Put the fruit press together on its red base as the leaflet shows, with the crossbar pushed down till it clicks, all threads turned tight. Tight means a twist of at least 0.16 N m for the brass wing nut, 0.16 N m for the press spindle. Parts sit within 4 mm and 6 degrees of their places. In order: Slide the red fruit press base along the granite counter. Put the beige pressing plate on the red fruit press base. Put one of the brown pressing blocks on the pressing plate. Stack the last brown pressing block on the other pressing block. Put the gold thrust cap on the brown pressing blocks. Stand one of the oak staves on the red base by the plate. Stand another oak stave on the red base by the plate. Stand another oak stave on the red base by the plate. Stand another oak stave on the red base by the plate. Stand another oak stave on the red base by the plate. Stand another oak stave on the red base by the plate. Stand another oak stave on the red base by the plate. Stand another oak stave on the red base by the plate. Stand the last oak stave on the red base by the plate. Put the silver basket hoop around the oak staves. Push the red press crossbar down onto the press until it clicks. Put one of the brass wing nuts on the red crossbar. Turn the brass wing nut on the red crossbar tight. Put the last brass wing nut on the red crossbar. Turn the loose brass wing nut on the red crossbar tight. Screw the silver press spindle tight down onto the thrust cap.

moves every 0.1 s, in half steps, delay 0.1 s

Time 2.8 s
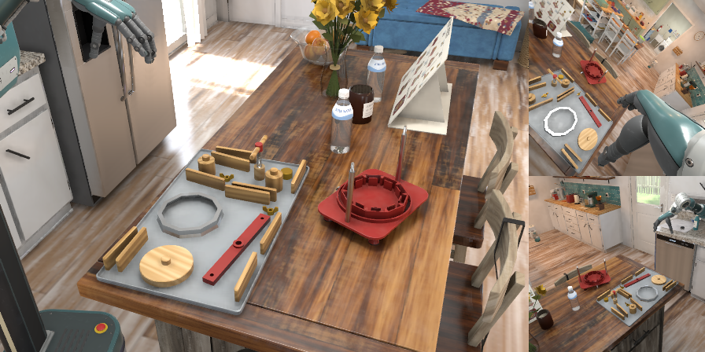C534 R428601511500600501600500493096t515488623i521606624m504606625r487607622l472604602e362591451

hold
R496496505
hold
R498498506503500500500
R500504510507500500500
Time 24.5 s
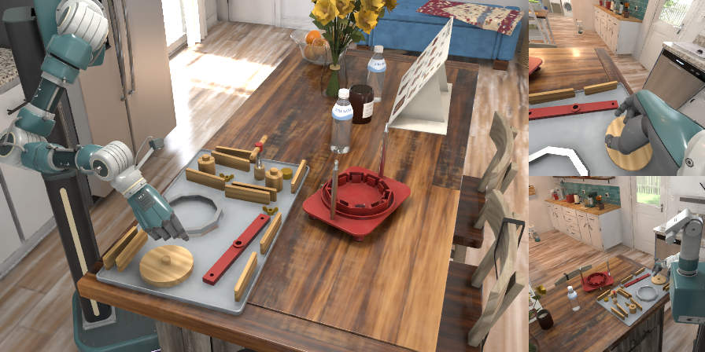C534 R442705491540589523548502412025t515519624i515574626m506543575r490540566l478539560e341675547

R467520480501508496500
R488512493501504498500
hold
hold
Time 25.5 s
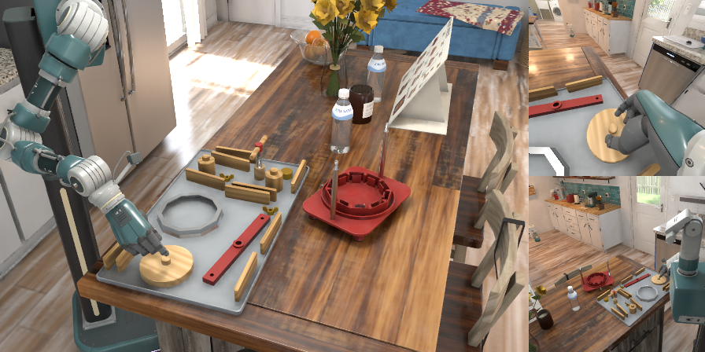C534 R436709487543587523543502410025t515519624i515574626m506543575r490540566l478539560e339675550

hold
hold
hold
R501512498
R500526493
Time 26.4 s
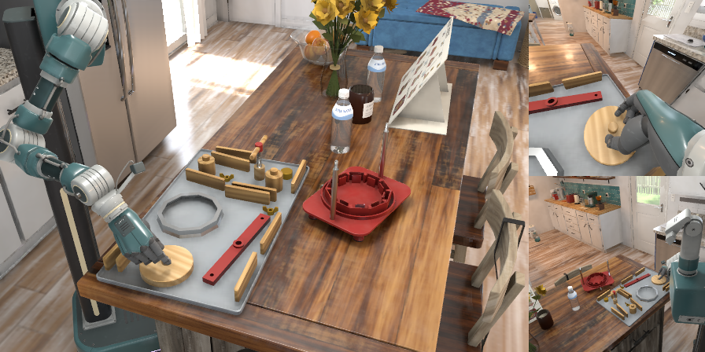C534 R437716486543588522543502410025t515519624i515574626m506543575r490540566l478539560e341677550

R500510503
hold
hold
Rt500503500i500496500
Rt500505500i500494500
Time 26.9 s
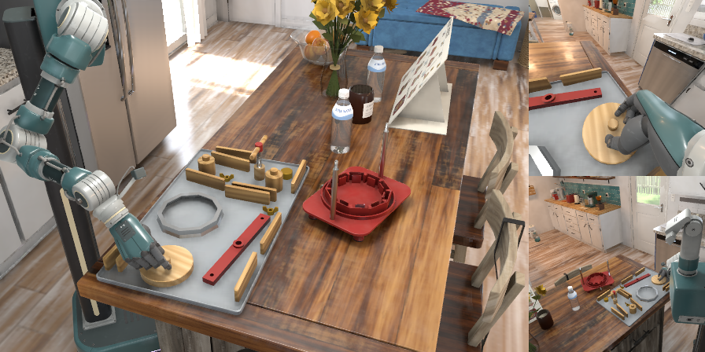C534 R437718486542588522543502410024t515519624i515573626m506543575r490540566l478539560e342677551

Rt500505500i500494500
Rt500505500i500494500
Rt500504500i500494500
Rt500504500i500494500
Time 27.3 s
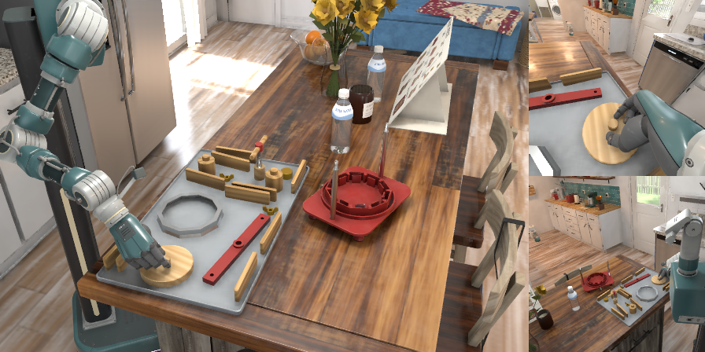C534 R437718486543588522543502410014t515525624i515566626m506543575r490540566l478539560e342677551

Rt500504500i501493500
Rt500504500i500498499
Rt500505500
Rt500504499i501493498m500500499l500500499
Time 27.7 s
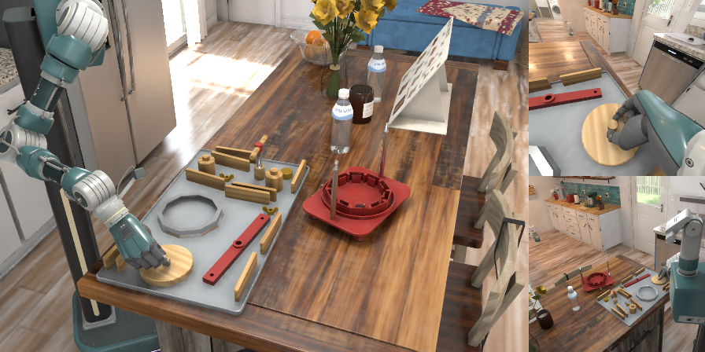C534 R437718486543588522543502410010t515528625i515563625m506544575r490540566l478539560e342677551

Rt501510497i502486497m500500497r500501498l501500498
Rt501515495i503480494r500500497l501500497
R500496503t501517495m500500497
R501476506t501519494i503482493m500500497r500500497l501500497
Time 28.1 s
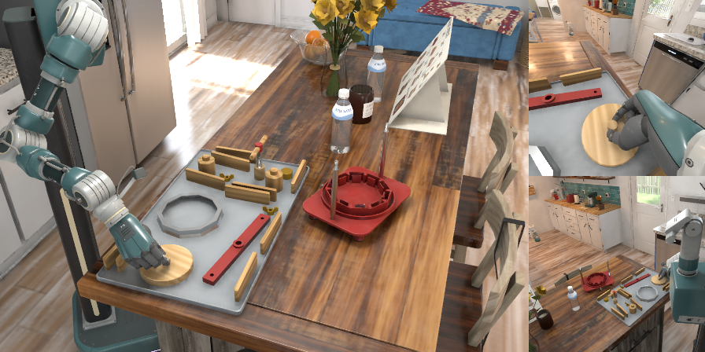C534 R437718486542588522543502410008t515529624i516560626m506544572r490540563l479539557e341677551

R502448507m500500497r500500497
R516418512m500500497l501501498
R533398520500502500500t503518495m500500497r500500497l500500498e510484460
R555392530500504500500e529488452
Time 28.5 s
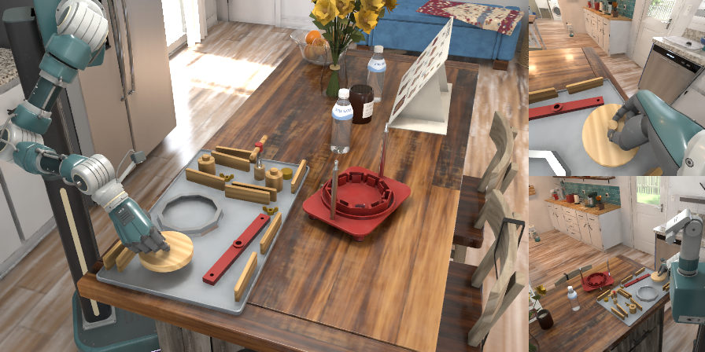C534 R440702488543588522542502409008t514529624i516560626m506544568r490540560l479540555e341674546

R572396537500504500500m500500497r500501497l500500498e550496445
R586406543500504500500e569498439
R590414546500504500500i503483494m500500497r500501498l500501498
R598422550500506500500
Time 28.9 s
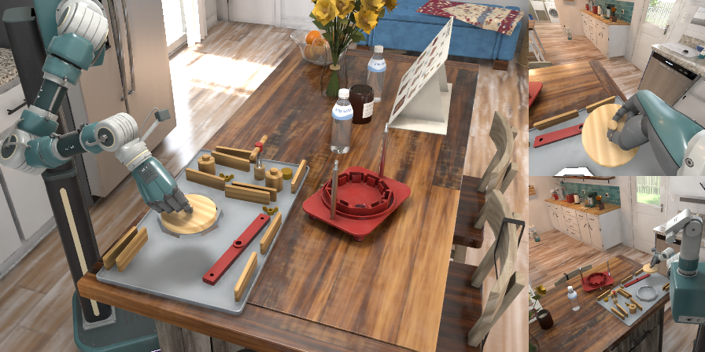C534 R457681496544588520539501408008t515529624i516560626m507544565r490541558l479540553e355674534

R601430552500506500500
R606436553500506500500m500501498r500501499l500501499e613476440
R607440554501506498500e615464444
R609448555501506498500e618456451
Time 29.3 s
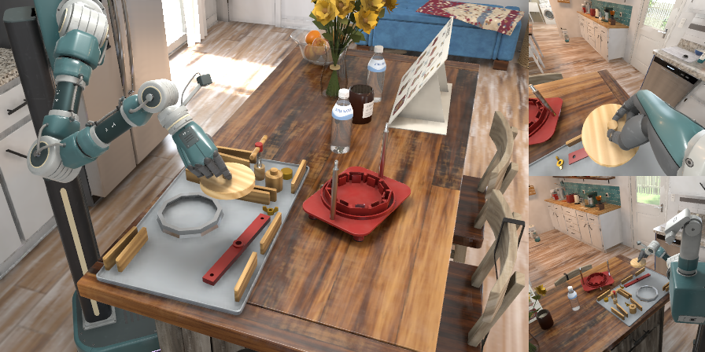C534 R481668507545588518534502406008t515529624i516560626m507545563r490541556l478541551e379669522

R610454556500506500500r499502499l500501500e620448461
R612460558500506500500e620438468
R610464556501506498500e614430476
R601472552501506498500
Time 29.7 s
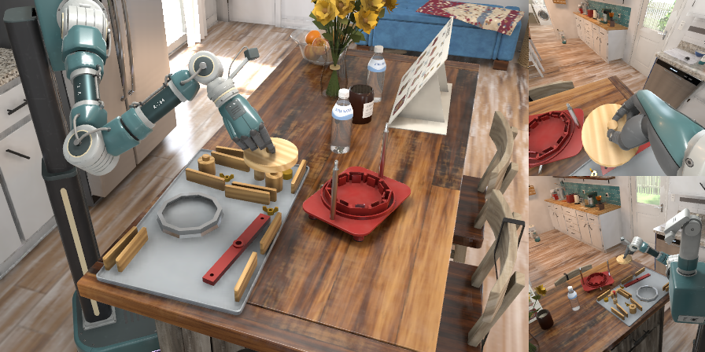C534 R506660519545588515529501404008t515529624i516560626m507545563r490543556l478542551e405655515

R590478546501506498500
R586486543501504498500
R584492541501504498500
R586498543501504498500e591524569
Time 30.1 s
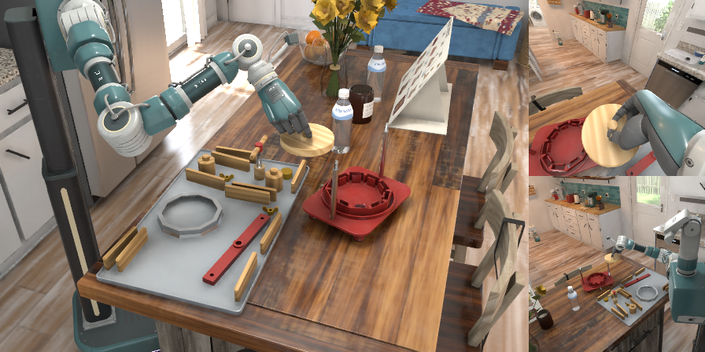C534 R526656527546588513524501403008t515529624i516560626m507545563r490543556l478542551e425645517

R595508550501504498500e595538593
R606524558501504498500
R605544557500506497500
R593570553500504497500
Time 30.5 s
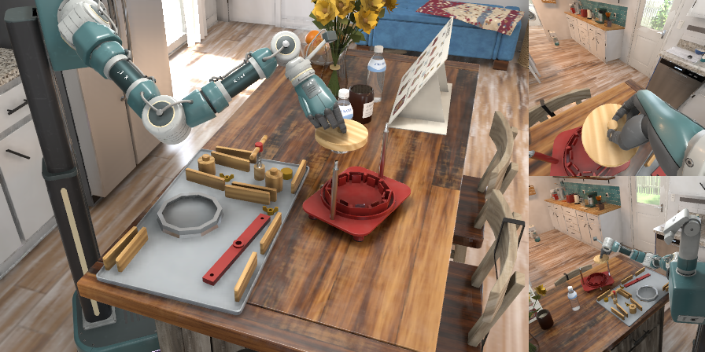C534 R548662537547588510520501402008t515529624i516560626m507545563r490543556l478542551e445650538

R564598541500502497500
R532618527
R511624516e495534526
R500618510
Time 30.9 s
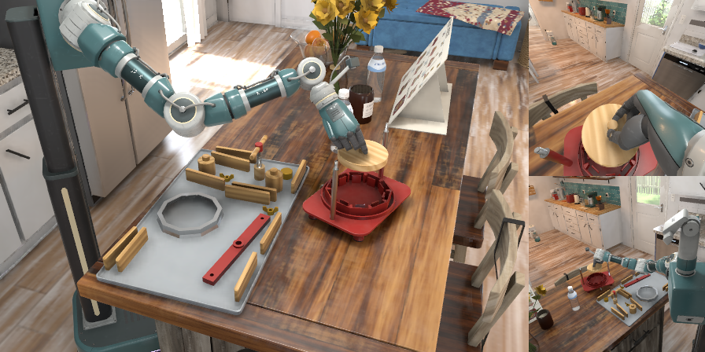C534 R558685542547588509518500402008t515529624i516560626m507545563r490543556l478542551e448656548

R497594508
R496568509
R497536508
hold
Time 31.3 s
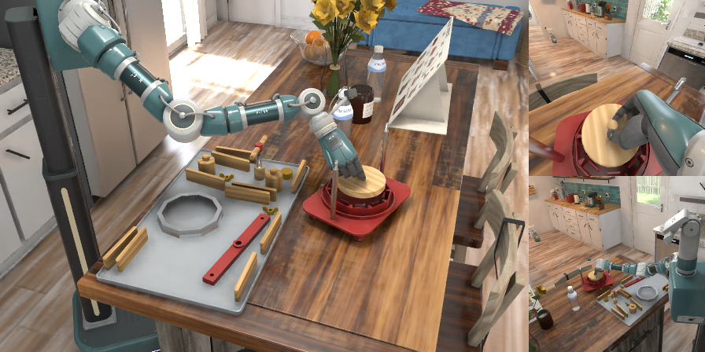C534 R558701543548587509519500402008t515529624i516560626m507545563r490543556l478542551e446660551

hold
hold
hold
hold
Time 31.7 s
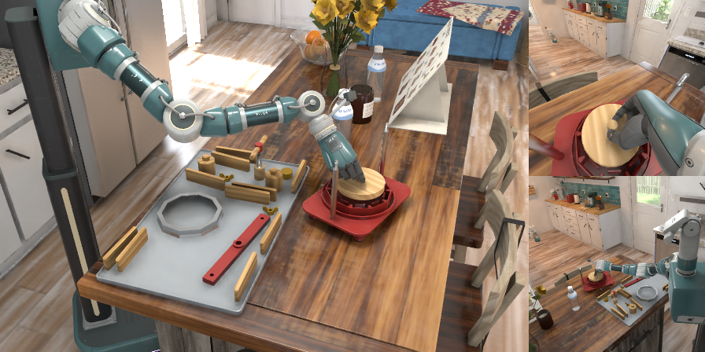C534 R558701543548587510519500402008t515529624i516560626m507545563r490543556l478542551e446660551

R494496501
R492496501t504518494
hold
R494496501
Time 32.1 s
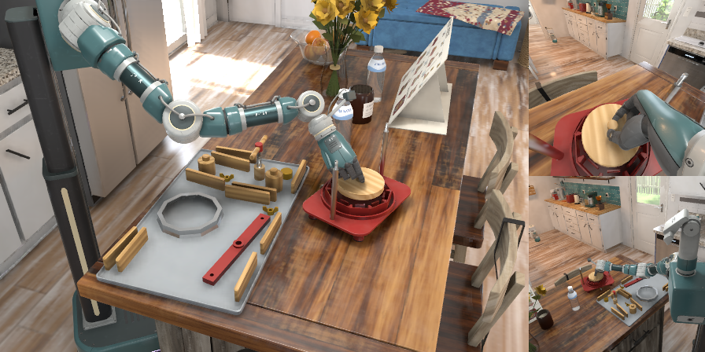C534 R557701543548587510519501402008t516529624i516560626m507545563r490543556l478542551e446661550

R496496502
hold
Rt501517495
R494498501
R492500501
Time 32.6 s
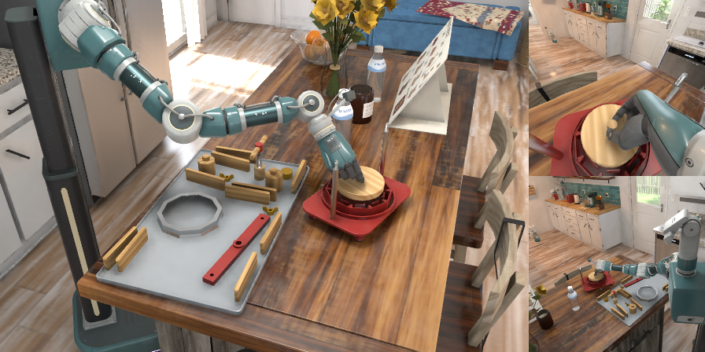C534 R557701543548587510519501402008t517530624i516560626m507545563r490543556l478542551e446661550

R491502498
R493502500
R494504501
R496506502
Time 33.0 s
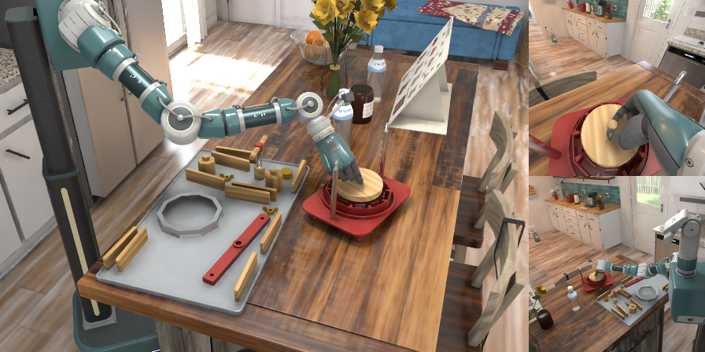C534 R556702542548587510519501402008t517529624i516560626m507545563r490543556l478542551e445661550

R496506502
R496506502
R497506500
R497506500
